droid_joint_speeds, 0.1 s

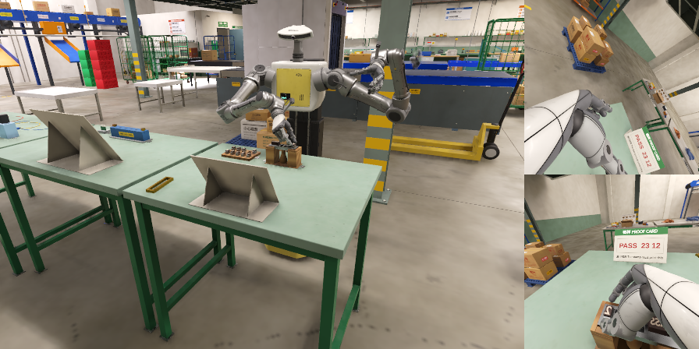R joints 61 17 -48 94 -147 68 -92, 608 200 116, 1 63 -77, 100 -1 0, 20, tips 14 26 134, 16 75 135, 7 48 70, -11 45 61. L joints -2 63 56 126 -105 86 -64, 461 457 387, 78 -59 -21, -47 -77 42, 104, tips 9 10 133, 25 -112 135, 6 -113 135, -11 -113 131. Torso joints 705. Base. Camera 1902 718 540, -82 -43 -39, -46 89 -2

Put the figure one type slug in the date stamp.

[0.20, 0.06, 0.12, 0.09, 0.19, 0.21, 0.02, 0.79, 0.000, 0.000, 0.000, 0.000, 0.000, 0.000, 0.000, 0.005, 0.035, 0.000, 0.003, 0.015, 0.00, 0.00, 0.00, 0.00, 0.00, 0.00, 0.00, 0.00, 0.000, 0.000, 0.000, 0.000, 0.000, 0.000, 0.000, 0.000, 0.000, 0.000, 0.000, 0.000, 0.001, 0.000, 0.000, 0.00]
